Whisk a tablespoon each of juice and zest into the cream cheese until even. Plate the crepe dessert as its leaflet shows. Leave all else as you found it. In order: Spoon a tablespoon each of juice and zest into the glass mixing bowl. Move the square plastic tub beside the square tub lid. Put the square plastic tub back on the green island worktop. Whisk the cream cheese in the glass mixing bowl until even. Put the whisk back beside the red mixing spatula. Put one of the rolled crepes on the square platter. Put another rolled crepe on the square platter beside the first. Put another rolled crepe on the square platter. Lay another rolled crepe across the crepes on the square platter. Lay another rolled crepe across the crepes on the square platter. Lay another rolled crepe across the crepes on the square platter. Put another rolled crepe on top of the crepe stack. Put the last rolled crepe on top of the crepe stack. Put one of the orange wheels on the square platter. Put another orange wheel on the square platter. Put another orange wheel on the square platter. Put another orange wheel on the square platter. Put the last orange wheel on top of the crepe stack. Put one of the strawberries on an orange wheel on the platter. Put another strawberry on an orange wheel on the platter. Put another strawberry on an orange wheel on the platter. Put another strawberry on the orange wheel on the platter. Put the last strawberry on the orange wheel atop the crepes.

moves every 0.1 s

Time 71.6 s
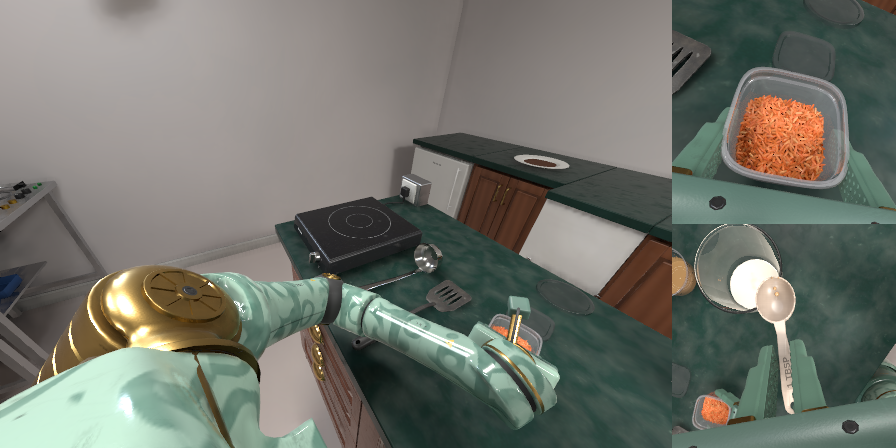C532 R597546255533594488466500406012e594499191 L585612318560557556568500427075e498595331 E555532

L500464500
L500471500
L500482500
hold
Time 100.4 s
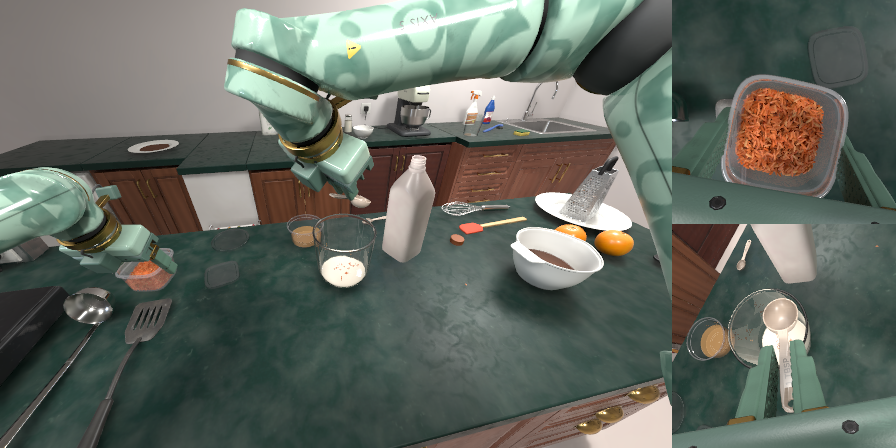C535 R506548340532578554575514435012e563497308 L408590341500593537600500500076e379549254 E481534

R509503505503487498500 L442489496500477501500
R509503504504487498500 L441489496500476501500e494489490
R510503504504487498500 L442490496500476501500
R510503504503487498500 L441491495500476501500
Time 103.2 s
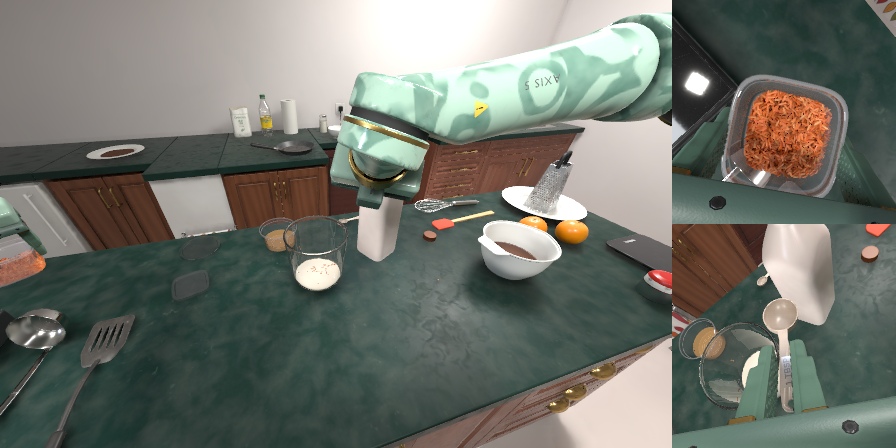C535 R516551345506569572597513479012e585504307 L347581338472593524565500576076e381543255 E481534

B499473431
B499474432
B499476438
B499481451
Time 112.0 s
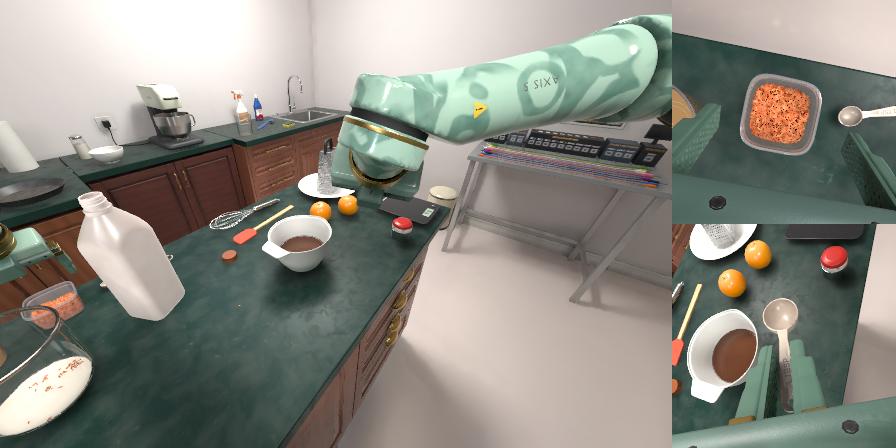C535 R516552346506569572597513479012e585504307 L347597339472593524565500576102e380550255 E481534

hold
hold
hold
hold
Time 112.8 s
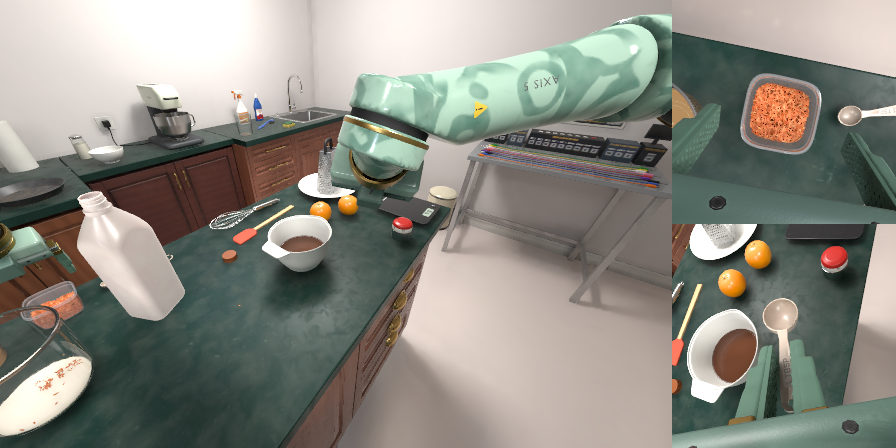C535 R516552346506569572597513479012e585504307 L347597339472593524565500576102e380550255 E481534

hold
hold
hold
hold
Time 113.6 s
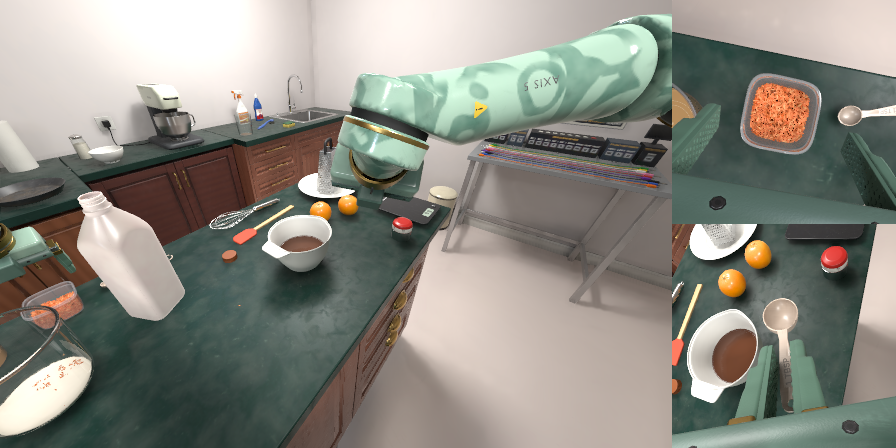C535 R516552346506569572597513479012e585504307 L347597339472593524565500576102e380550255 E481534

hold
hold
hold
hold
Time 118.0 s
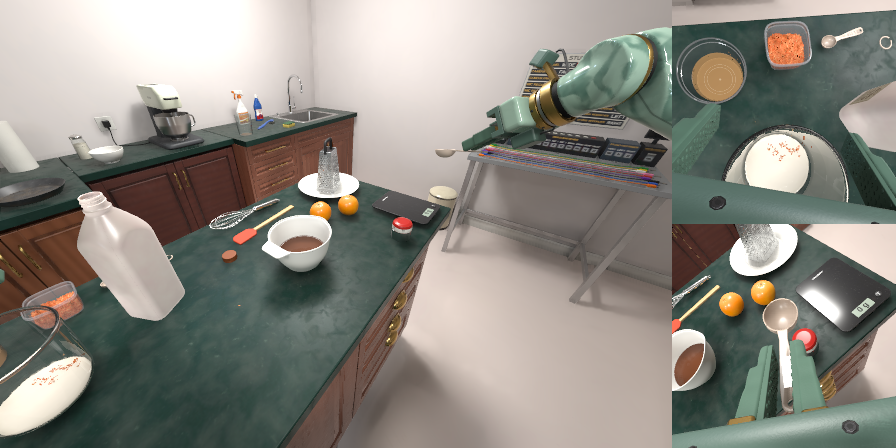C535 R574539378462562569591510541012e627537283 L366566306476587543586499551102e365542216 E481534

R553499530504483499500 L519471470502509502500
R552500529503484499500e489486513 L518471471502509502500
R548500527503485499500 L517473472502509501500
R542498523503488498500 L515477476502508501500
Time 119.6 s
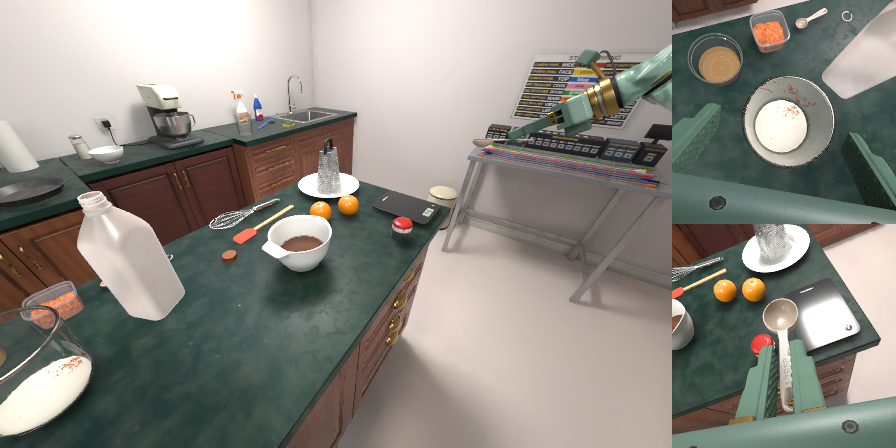C535 R605539395442559556572505569012e614528298 L377550289481584551594500534102e365540202 E481534

R499508500e500511502 L500508500e499509502
R499516500499500500500e501523504 L500516500e498520504
R499525501e502534505 L500524501e497530506
R499528502e504536503 L499528502e497531505
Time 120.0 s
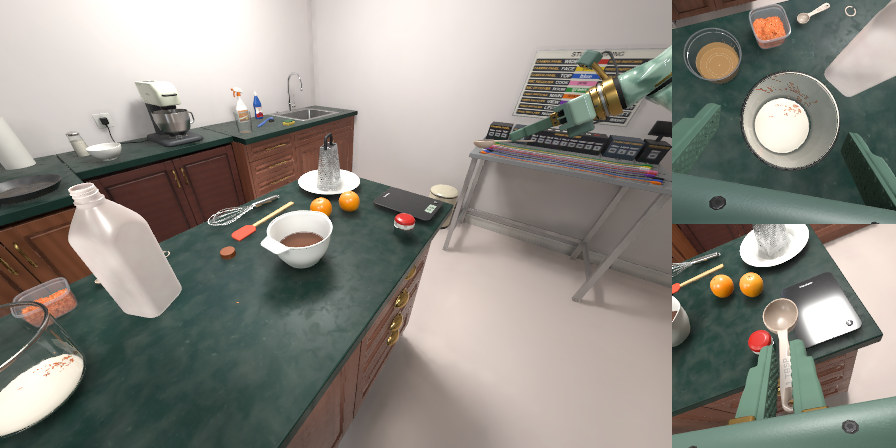C535 R605539393442559556572506569012e615531297 L378550287481584551594500534102e365542201 E481534

R501531500e506538502 L500531500e498531502
R500527499e505536502 L500528499500500500500e498529502
R500523499e504533502 L500524499e498526503
R500521499e503531502 L500521499e498525503
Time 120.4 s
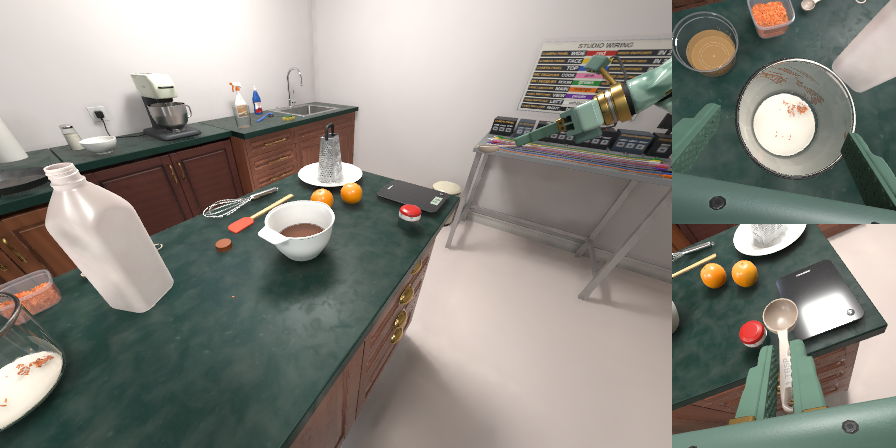C535 R607541389442559556572506569012e619535293 L379552283481584551594500534102e366543197 E481534

R500517498e502530503 L500517499e498525505
R501510497e501524504 L500511498e498521506
R501502498e500512503 L501503498e500511503
R500498499501499500500 Le500503501
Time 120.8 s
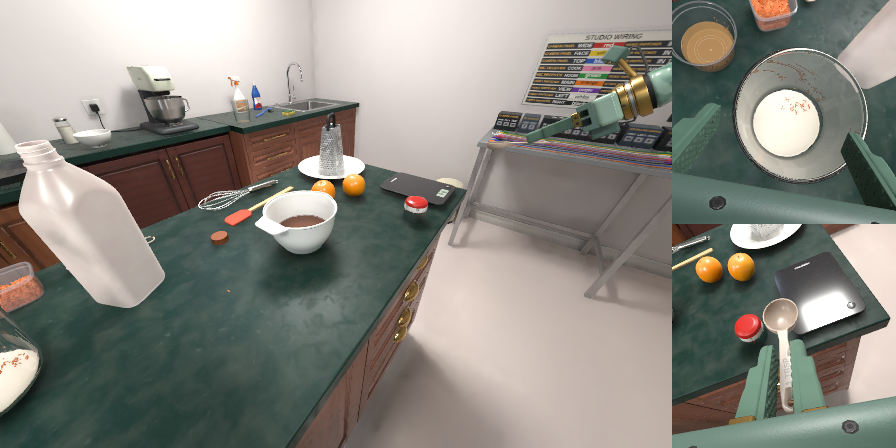C535 R608538385442559556572506569012e621536291 L380549279481584551594500534102e366543195 E481534

hold
hold
R500501500
hold
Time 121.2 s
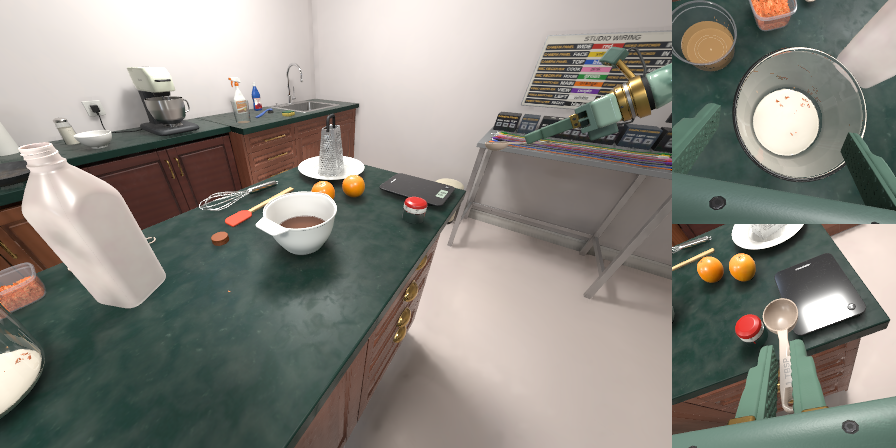C535 R608538385442559556572505569012e621537291 L380549279481584551594500534102e366543196 E481534

hold
hold
hold
hold
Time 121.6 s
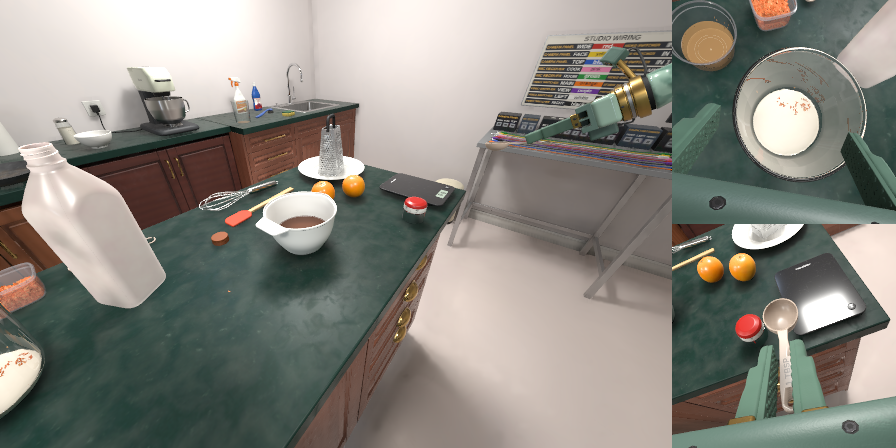C535 R608538385442559556572505569012e621537291 L380549279481584551594500534102e366543196 E481534

hold
hold
hold
hold
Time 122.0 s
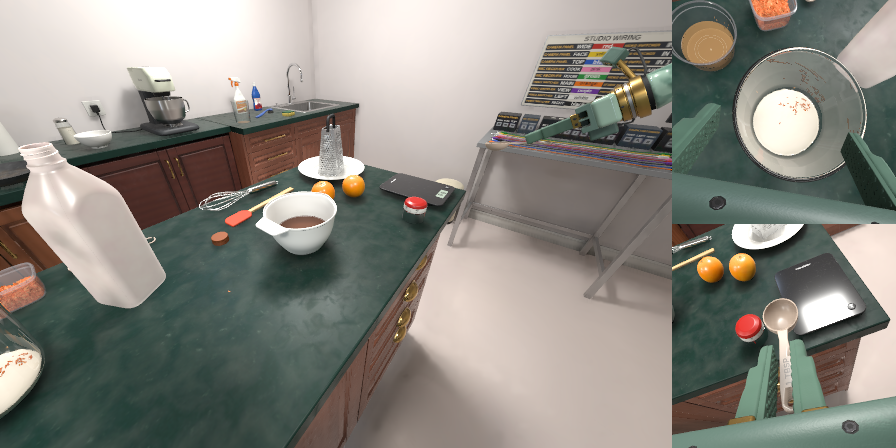C535 R608538385442559556572505569012e621537291 L380549279481584551594500534102e366543196 E481534

B500499503
B501497512
B501495524
B502492536
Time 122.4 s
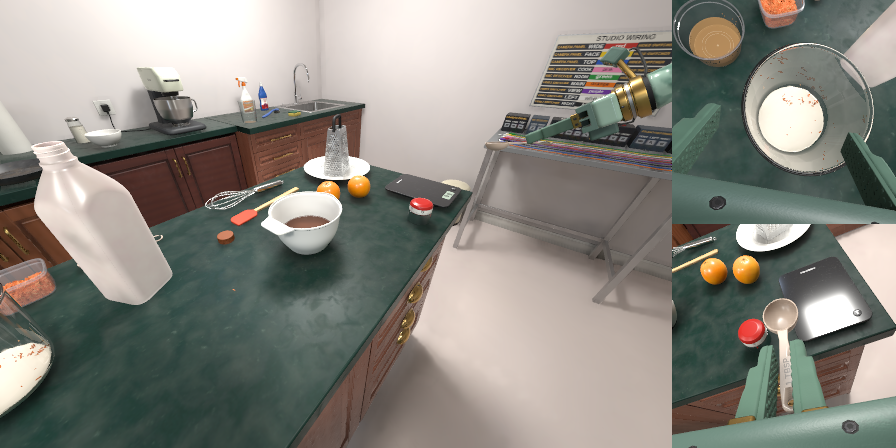C535 R608538385442559556572505569012e621537291 L380549279481584551594500534102e366543196 E481534

B503489547
B504487558
B505485567
B505484573
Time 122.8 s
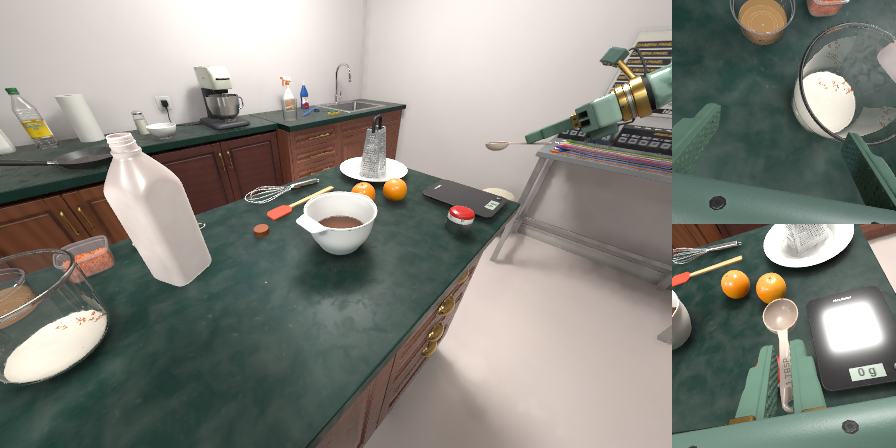C535 R608538385442559556572505569012e621537291 L380549279481584551594500534102e366543196 E481534

B505483577
R500499500500501500500 B505483580
B506482583
B506482581
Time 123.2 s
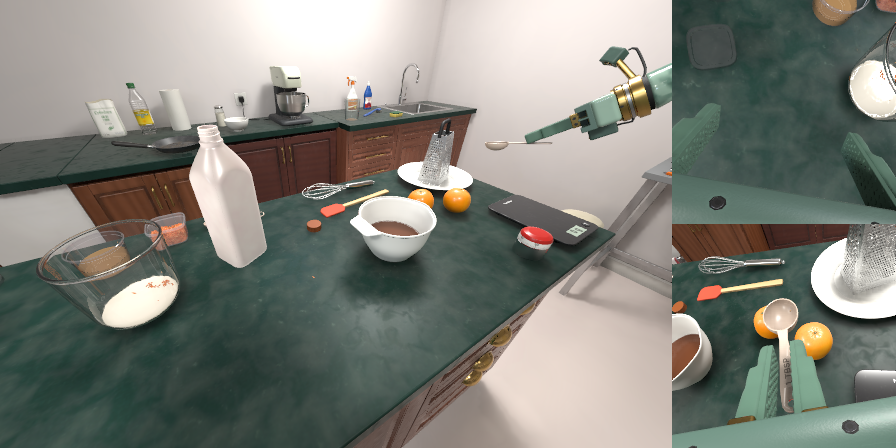C535 R608538385442559556572506569012e619537295 L380549279481584551594500534102e367543192 E481534

B506483577
R501500499 B505484573
B504485566
B503487557
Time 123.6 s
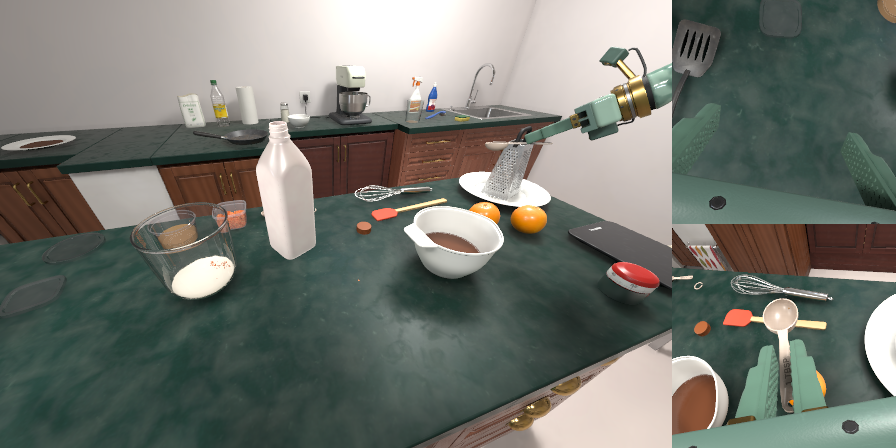C535 R608538385442559556572506569012e621537291 L380549279481584551594500534102e366543196 E481534

B503489547
B502492535
B502495524
R500499499 B501498511
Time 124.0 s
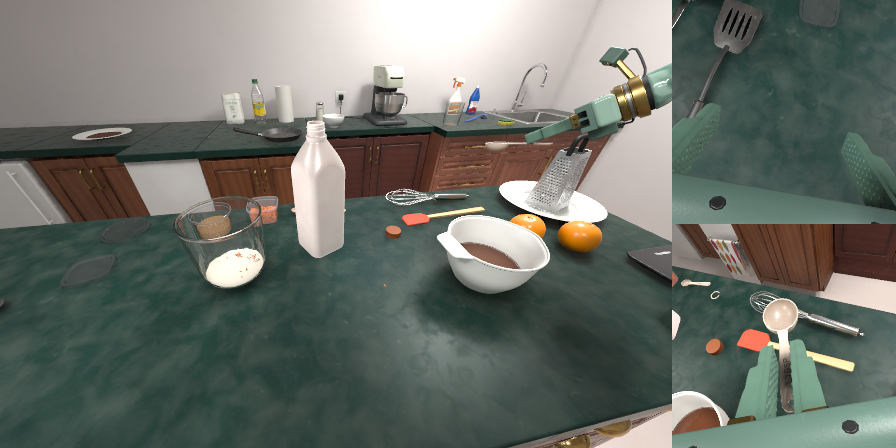C535 R608538385442559556572506569012e621537291 L380549279481584551594500534102e366543196 E481534

B500498508
B498497514
B497494527
B495492539
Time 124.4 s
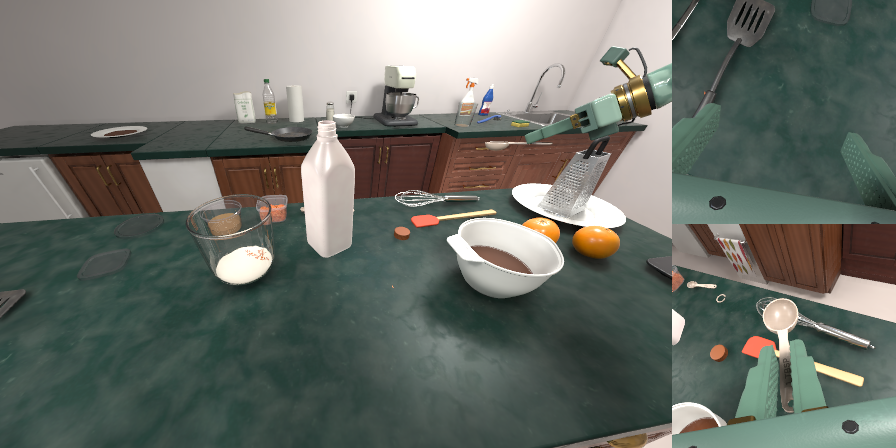C535 R608538385442559556572506569012e620537292 L380549279481584551594500534102e367543194 E481534

B494489550
B493486560
B493484568
B493483575
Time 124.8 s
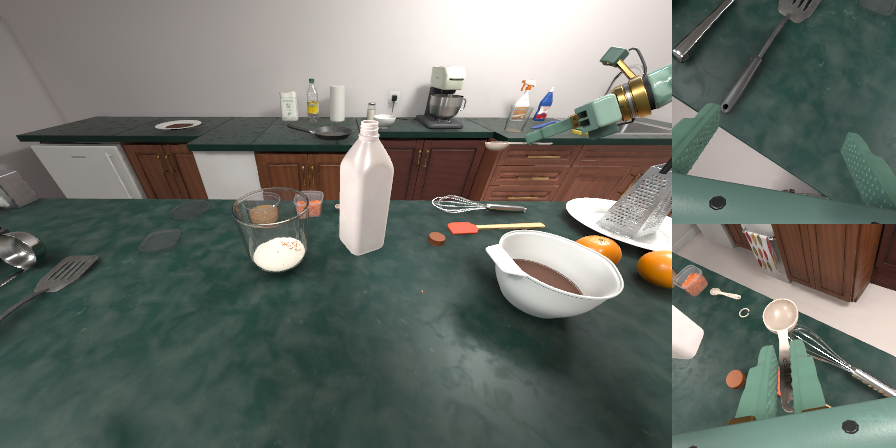C535 R608538385442559556572506569012e621537291 L380549279481584551594500534102e366543196 E481534

B492483578
B492482580
B492482581
B492483578
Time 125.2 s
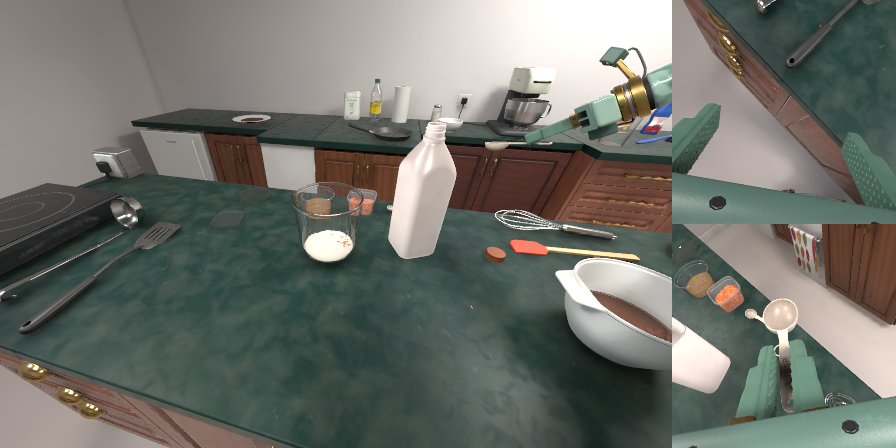C535 R608538385442559556572505569012e621537291 L380549279481584551594500534102e366543196 E481534

B492484574
B493485569
B493486561
B494489551
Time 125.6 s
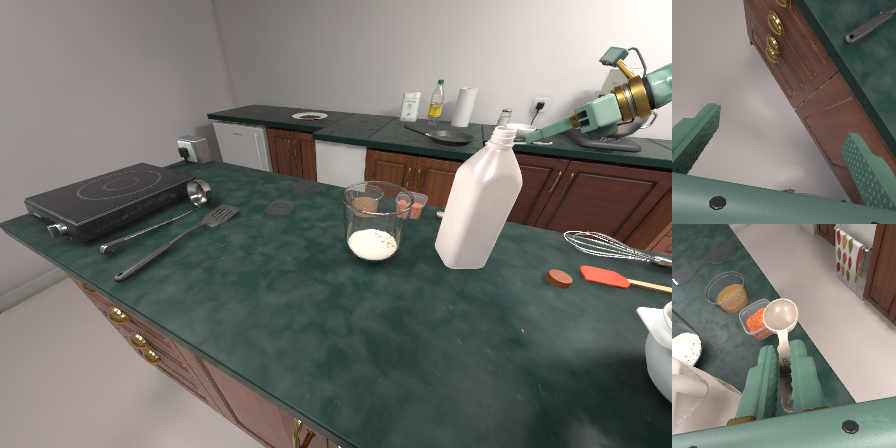C535 R608538385442559556572505569012e620537293 L380549279481584551594500534102e367543193 E481534

B495491541
B497494528
B499496516
hold
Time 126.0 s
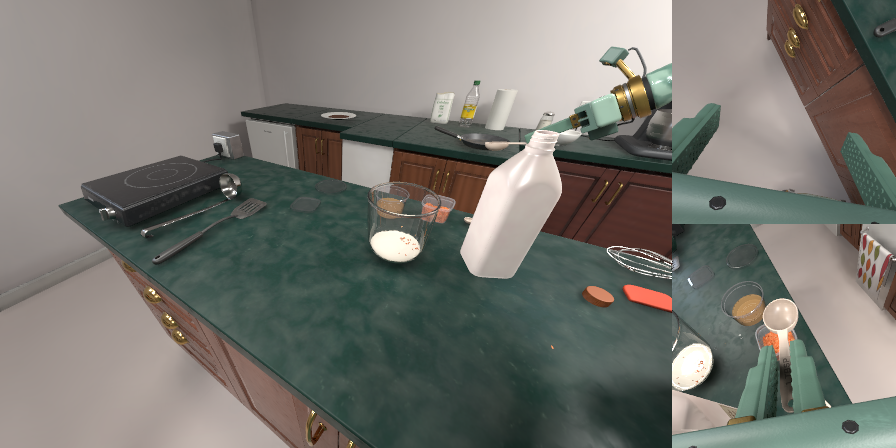C535 R608538385442559556572505569012e621537292 L380549279481584551594500534102e366543196 E481534

hold
hold
hold
hold
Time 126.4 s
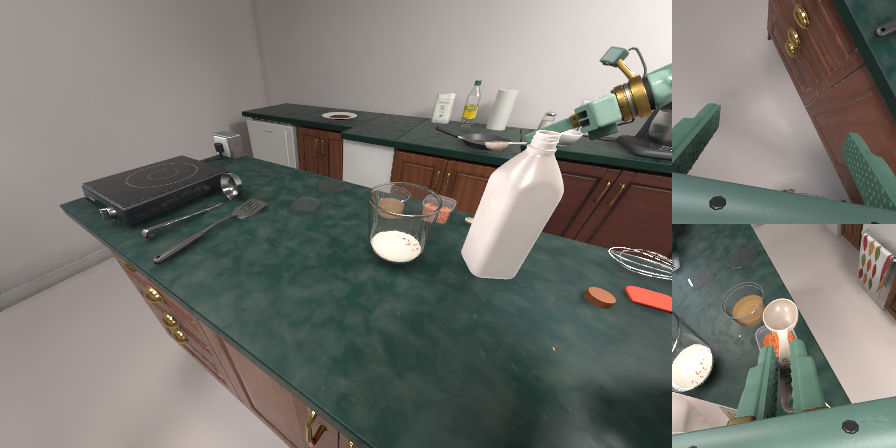C535 R608538385442559556572505569012e621537291 L380549279481584551594500534102e366543196 E481534

hold
hold
hold
hold
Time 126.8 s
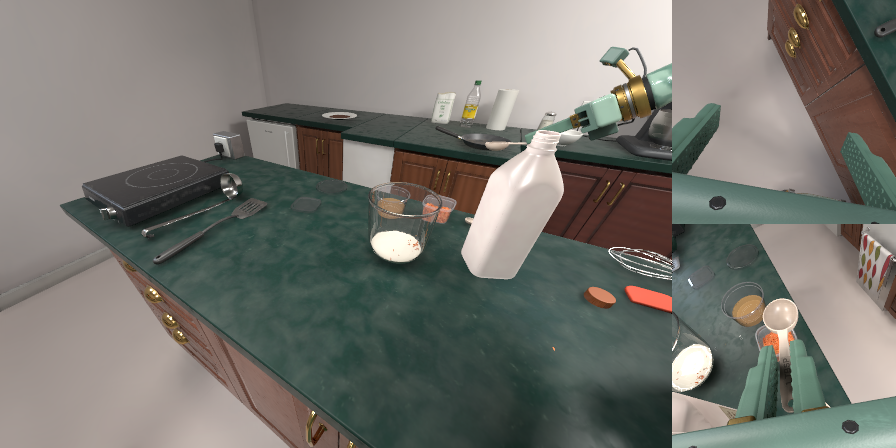C535 R608538385442559556572505569012e621537291 L380549279481584551594500534102e366543196 E481534

hold
hold
hold
hold
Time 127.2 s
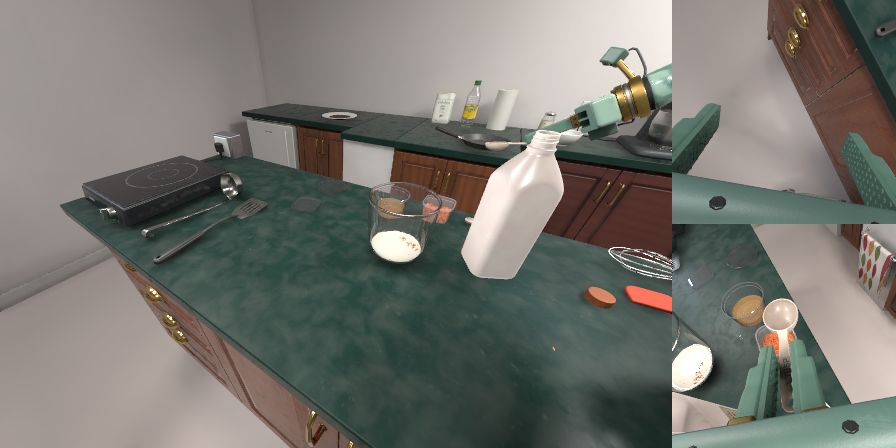C535 R608538385442559556572505569012e621537291 L380549279481584551594500534102e366543196 E481534

hold
hold
R502510501500499500500
R504523504500498500500
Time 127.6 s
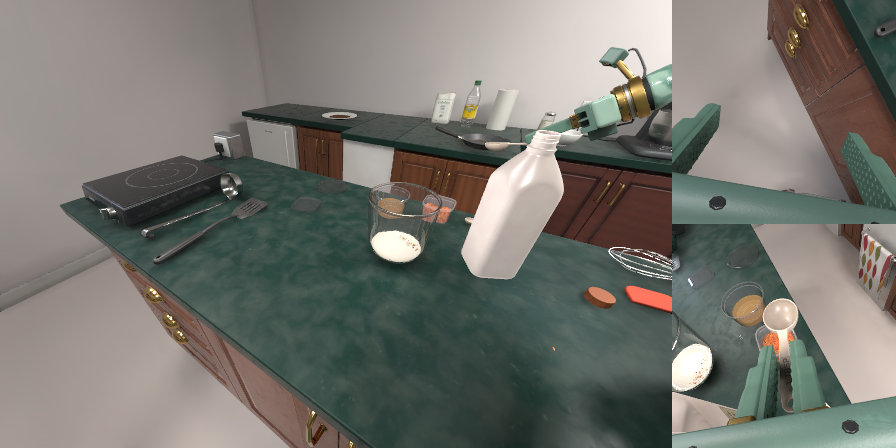C535 R608539385442559556572505569012e621537291 L380549279481584551594500534102e366543196 E481534

R505538507501497500500
R505549508501496500500
R504553508501496499500
R503552507
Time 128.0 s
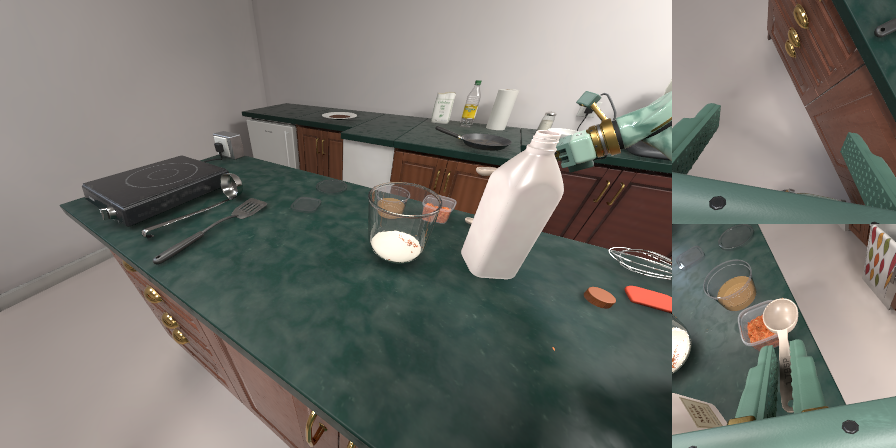C535 R610558389439559553568504573012e621543292 L380549279481584551594500534102e366543196 E481534

R501543506500498500500
R501532504
R500516502
R501505500
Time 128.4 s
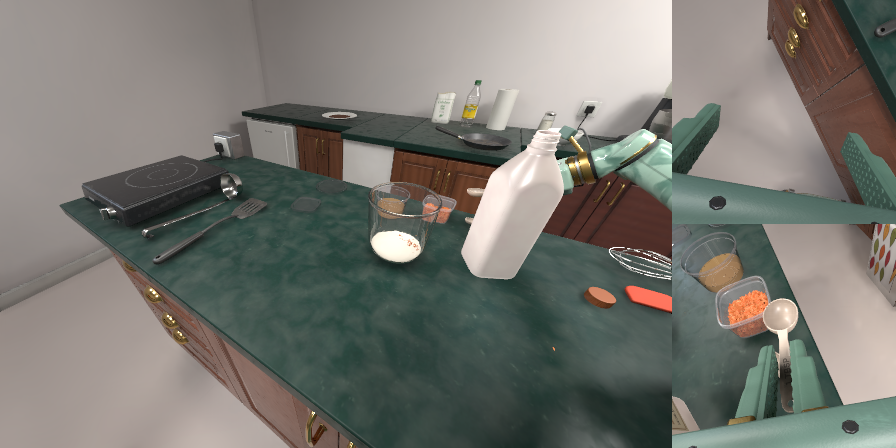C535 R610572391438559552567505574012e619547294 L380549279481584551594500534102e366543196 E481534

hold
hold
hold
hold
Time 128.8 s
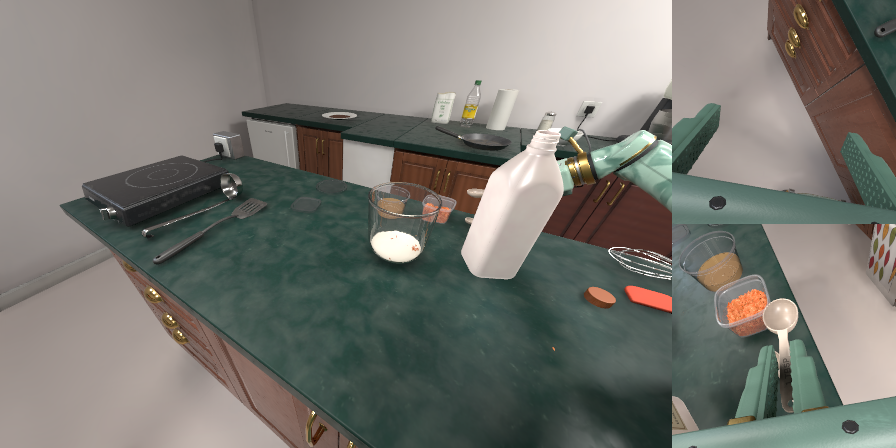C535 R610573391438559552567505574012e619547294 L380549279481584551594500534102e366543196 E481534

R499499500
hold
R499499500
hold
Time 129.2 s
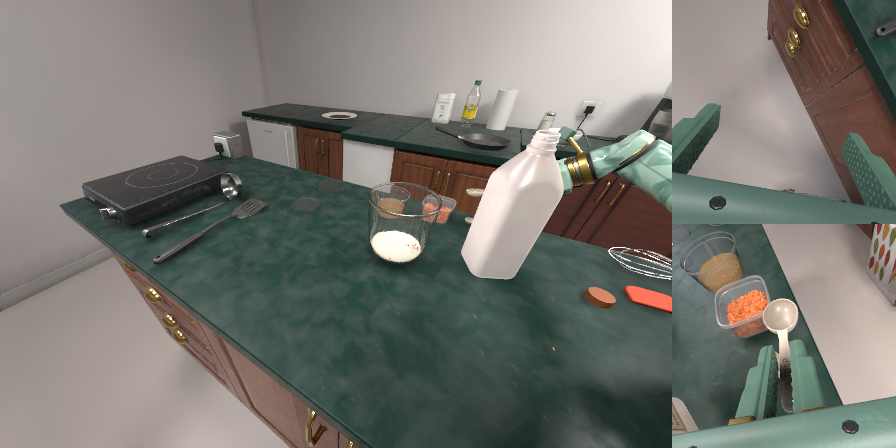C535 R610572391438559552567505574012e619547294 L380549279481584551594500534102e366543196 E481534

R500499499
hold
hold
hold
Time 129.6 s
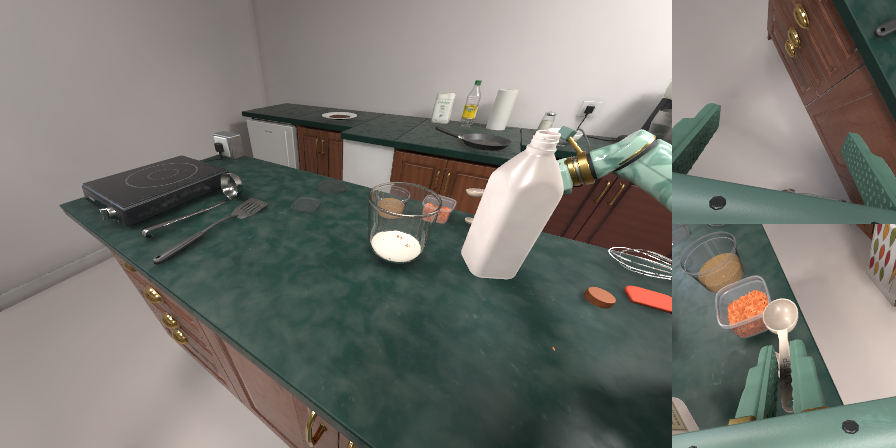C535 R610572391438559552567505574012e619547294 L380549279481584551594500534102e366543196 E481534

hold
hold
hold
hold
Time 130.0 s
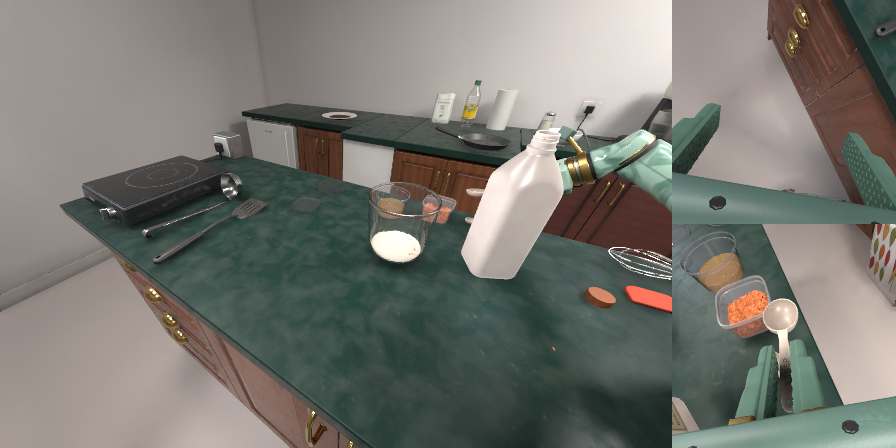C535 R610572391438559552567505574012e619547294 L380549279481584551594500534102e366543196 E481534

hold
hold
hold
hold
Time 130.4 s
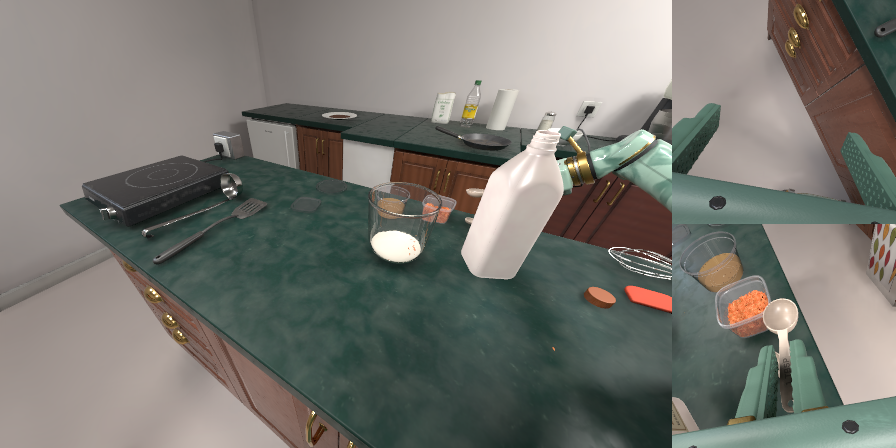C535 R610572391438559552567505574012e619547294 L380549279481584551594500534102e366543196 E481534

hold
hold
hold
hold
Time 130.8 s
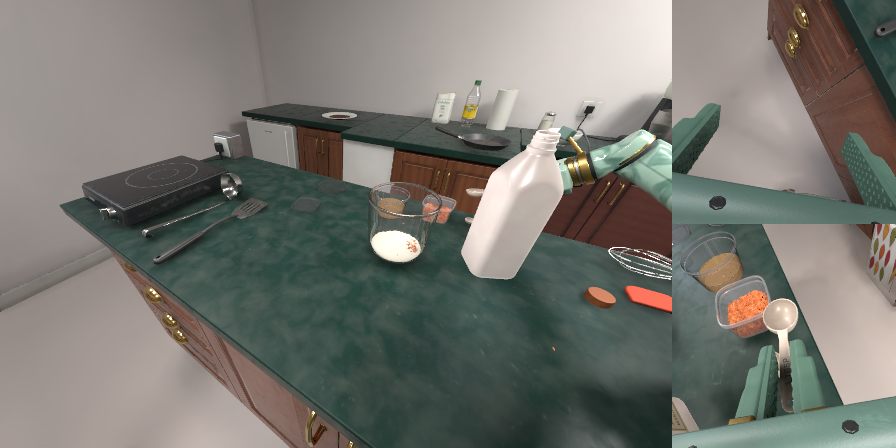C535 R610572391438559552567505574012e619547294 L380549279481584551594500534102e366543196 E481534

hold
hold
hold
hold
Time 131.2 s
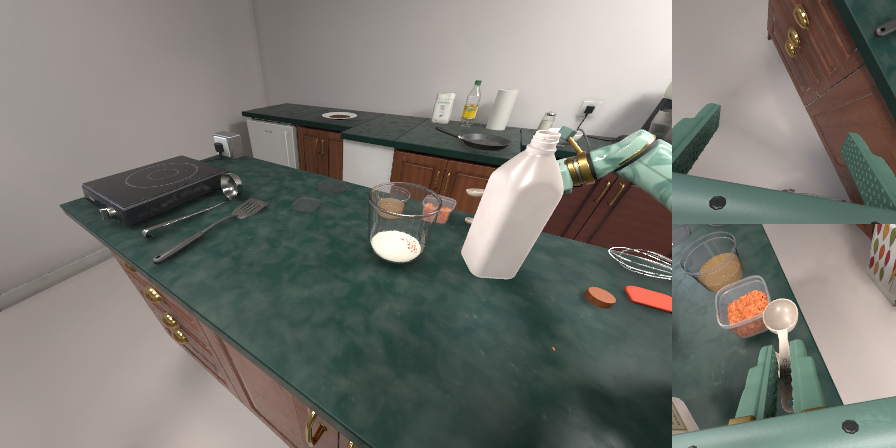C535 R610572391438559552567505574012e619547294 L380549279481584551594500534102e366543196 E481534

hold
hold
hold
hold
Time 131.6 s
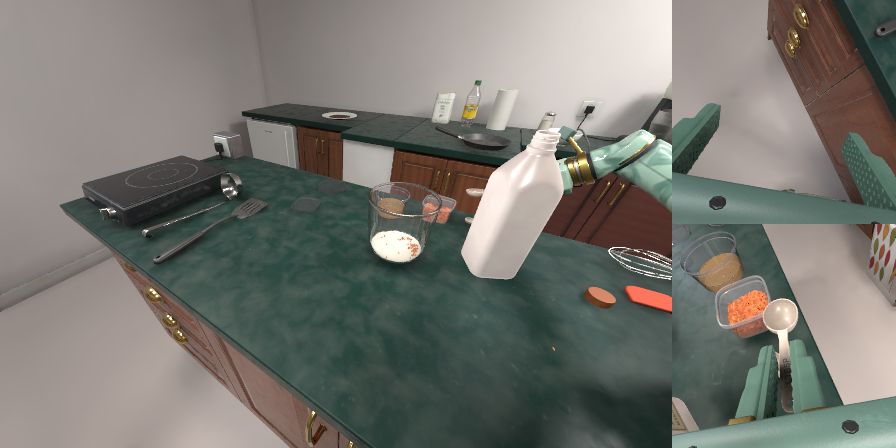C535 R610572391438559552567505574012e619547294 L380549279481584551594500534102e366543196 E481534

hold
hold
hold
hold
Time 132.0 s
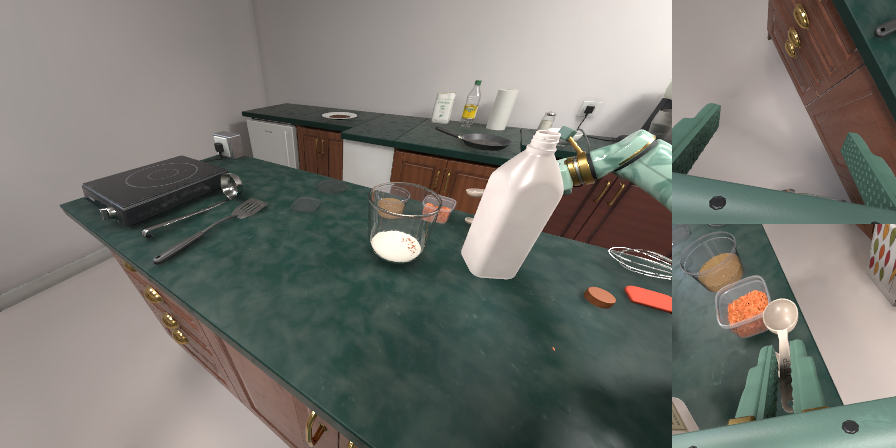C535 R610572391438559552567505574012e619547294 L380549279481584551594500534102e366543196 E481534

hold
hold
hold
hold
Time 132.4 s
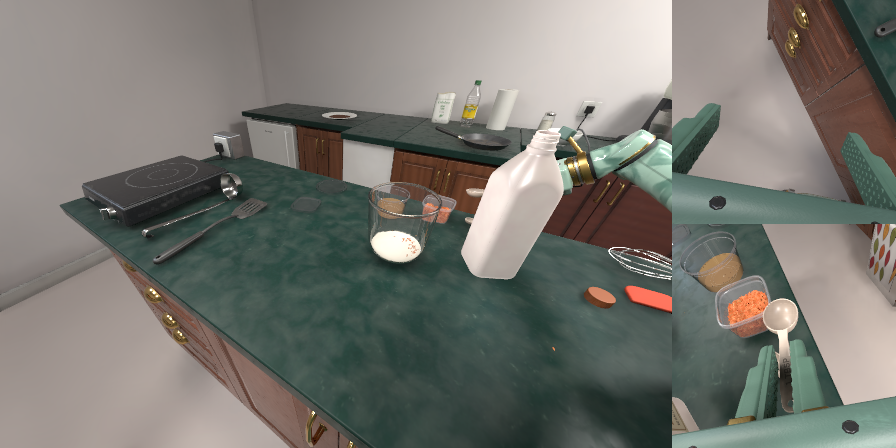C535 R610572391438559552567505574012e619547294 L380549279481584551594500534102e366543196 E481534

hold
hold
hold
hold
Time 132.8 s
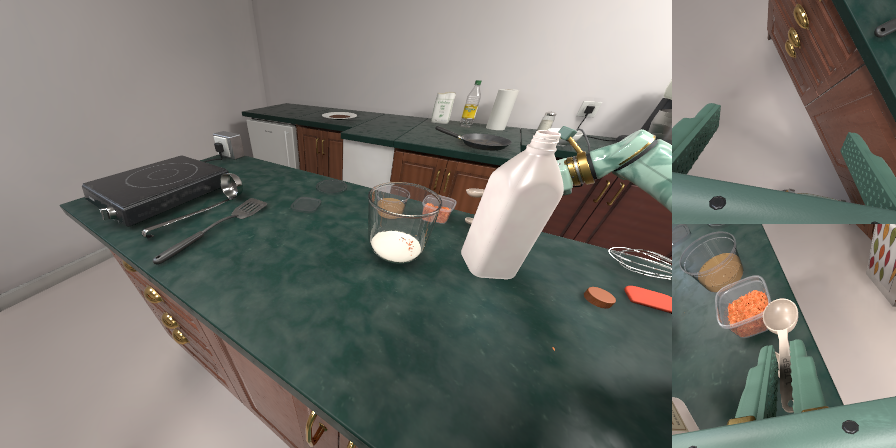C535 R610572391438559552567505574012e619547294 L380549279481584551594500534102e366543196 E481534

hold
hold
hold
hold
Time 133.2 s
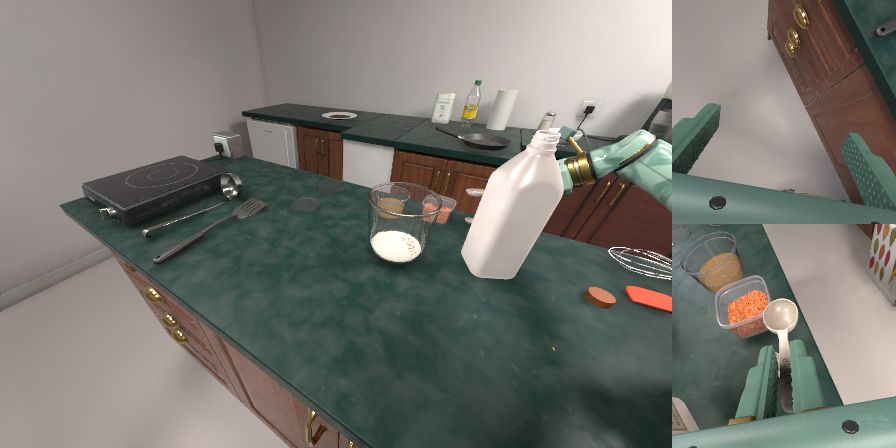C535 R610572391438559552567505574012e619547294 L380549279481584551594500534102e366543196 E481534

hold
hold
hold
hold
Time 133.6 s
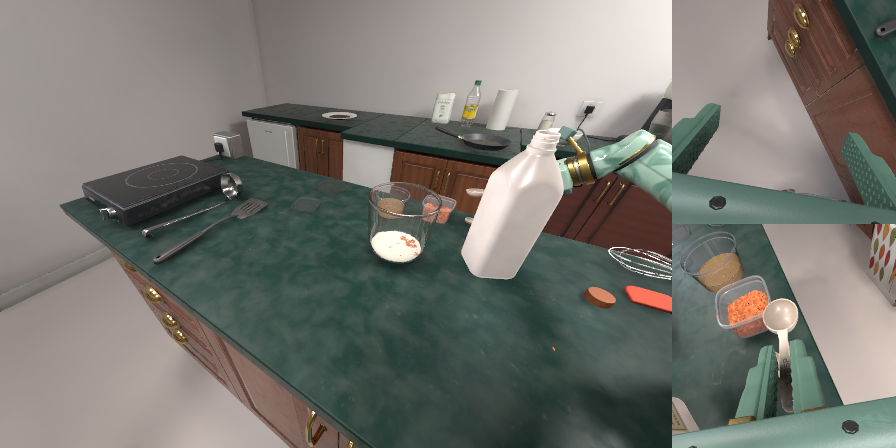C535 R610572391438559552567505574012e619547294 L380549279481584551594500534102e366543196 E481534

hold
R498512500501500499500
R495525500502499498500
R494532501503499498500
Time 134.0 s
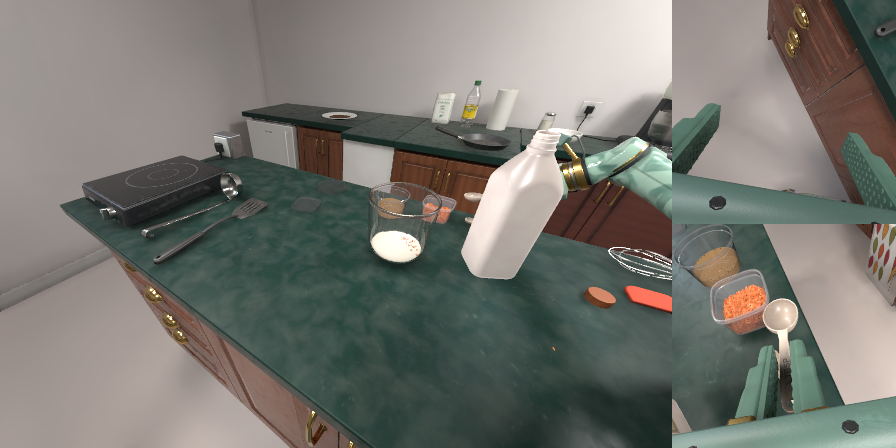C535 R609577391439559553567503575012e620549293 L380549279481584551594500534102e366543196 E481534

R494532501503499498500
R496524500
R498516499
R500511500
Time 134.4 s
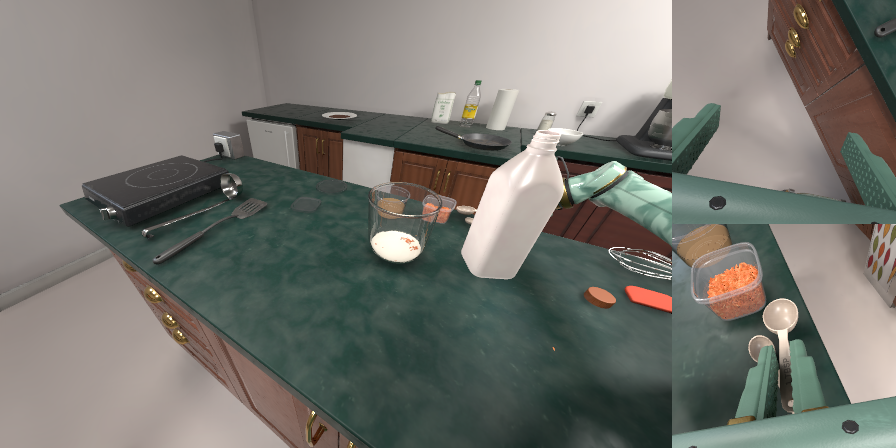C535 R607588391439559554566500575012e621552292 L380549279481584551594500534102e366543196 E481534

R500511500
R500511500
R500511499
R500506499
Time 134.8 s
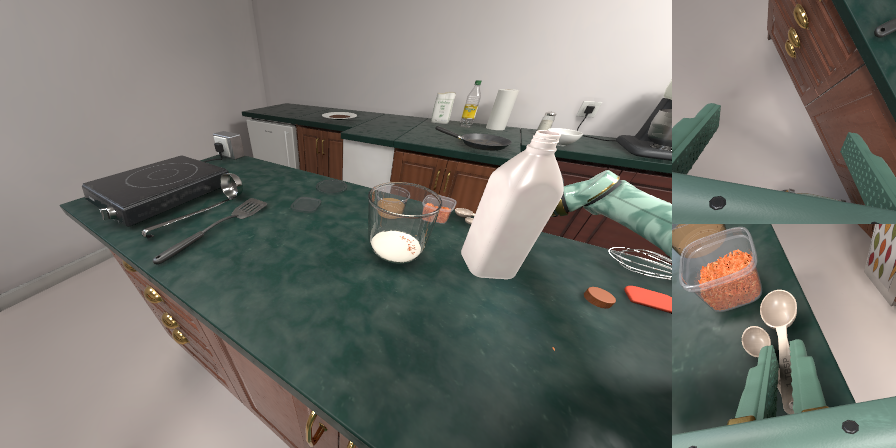C535 R607592391439558554566500575012e620554292 L380549279481584551594500534102e366543196 E481534

R500502499500500499510
R500500500500500500509
hold
hold
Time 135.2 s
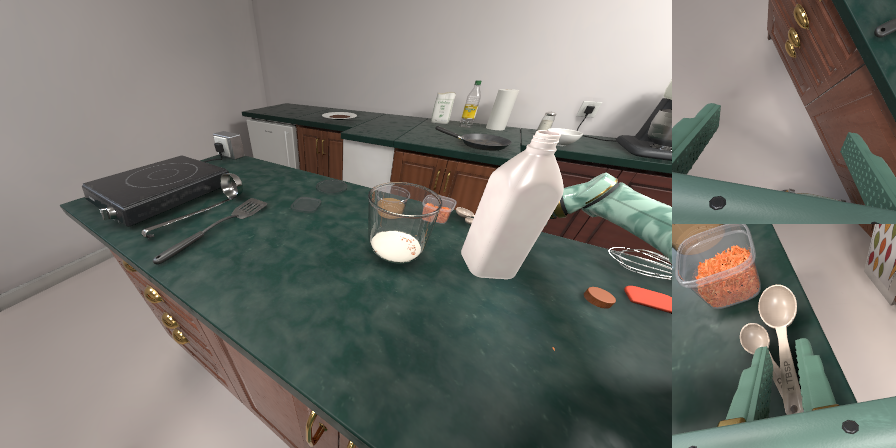C535 R607593391439559554566500575021e620554292 L380549279481584551594500534102e366543196 E481534

R501497499
R501487499
R500476499
R499470500
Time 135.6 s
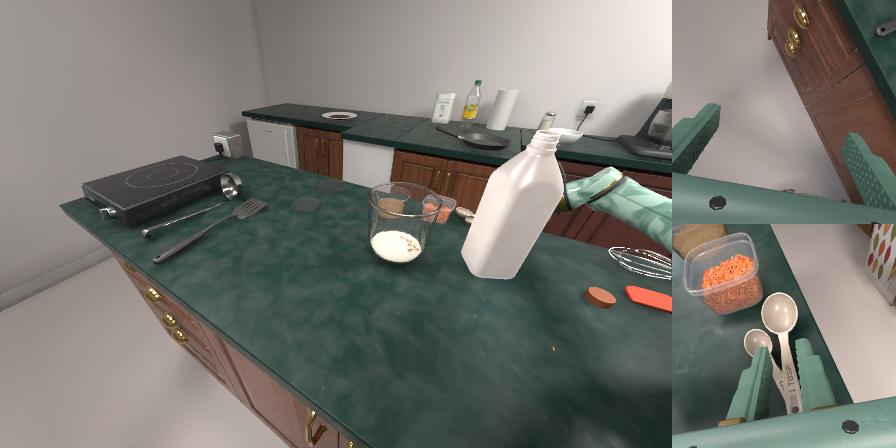C535 R607589391439558554566500575021e621552292 L380549279481584551594500534102e366543196 E481534

R499471500
R501482500
R501493499
hold
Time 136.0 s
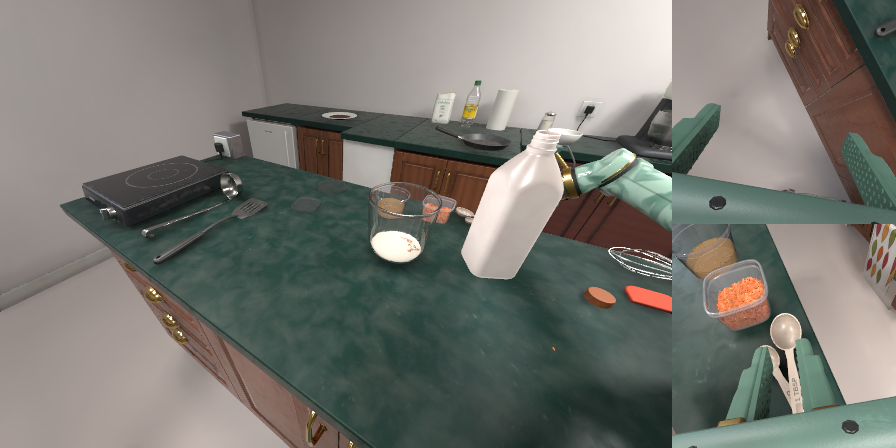C535 R607581391439559554566500575021e621550292 L380549279481584551594500534102e366543196 E481534

hold
hold
hold
hold
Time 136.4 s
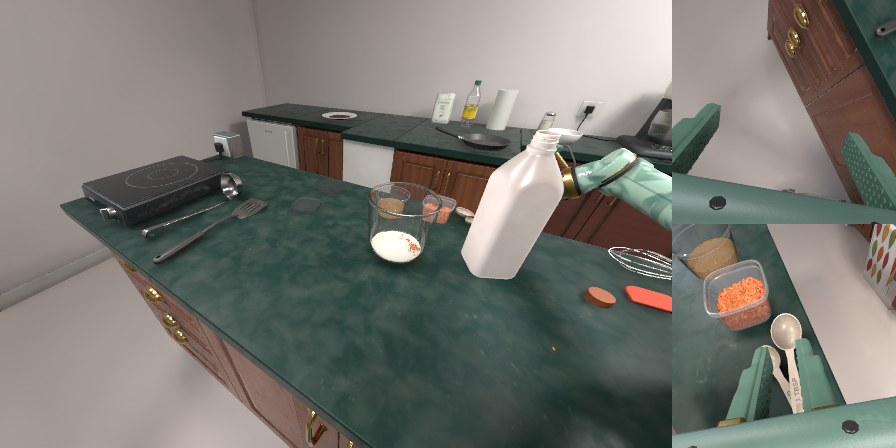C535 R607581391439558554566500575021e621550292 L380549279481584551594500534102e366543196 E481534

hold
hold
hold
hold
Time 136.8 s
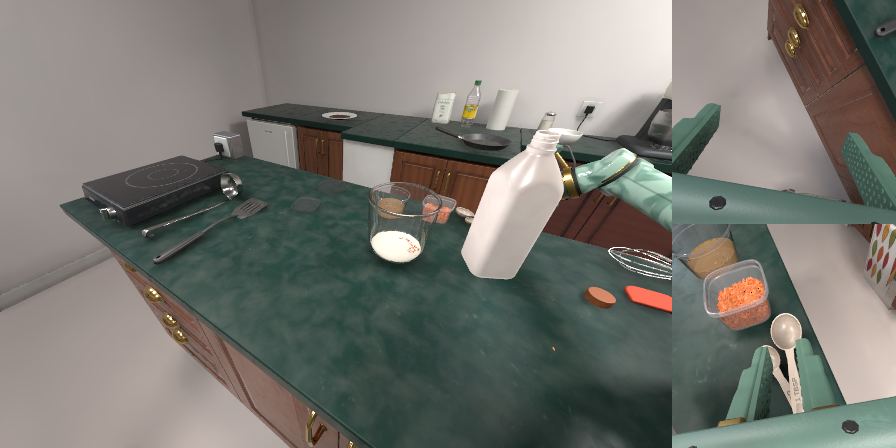C535 R607581391439559554566500575021e621550292 L380549279481584551594500534102e366543196 E481534

hold
hold
hold
hold
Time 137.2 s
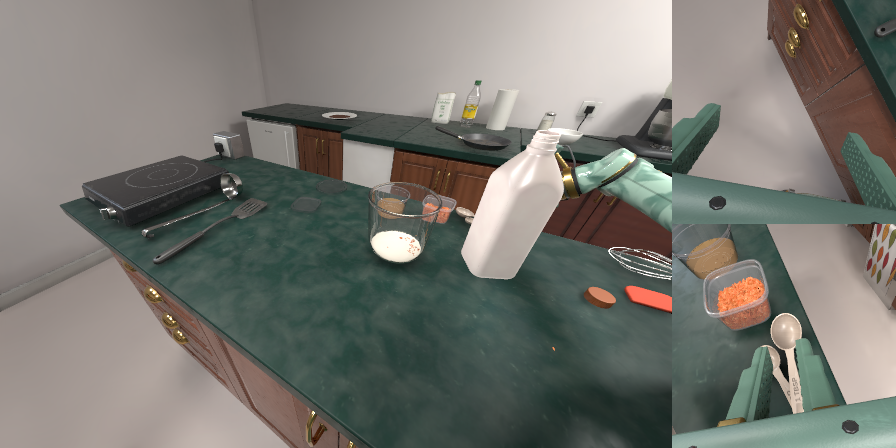C535 R607581391439559554566500575021e621550292 L380549279481584551594500534102e366543196 E481534

hold
hold
hold
R500500500e500494499
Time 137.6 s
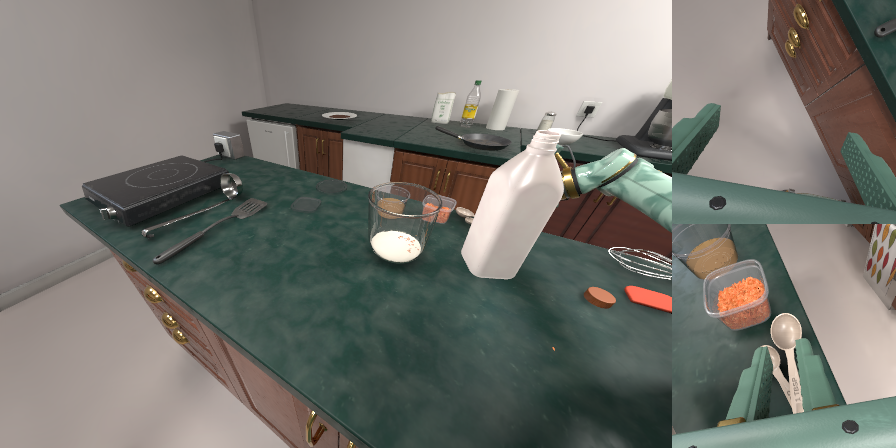C535 R607581391439559554566500575021e621550292 L380549279481584551594500534102e366543196 E481534

Re500491499
hold
R500500499e501493499
Re500491499
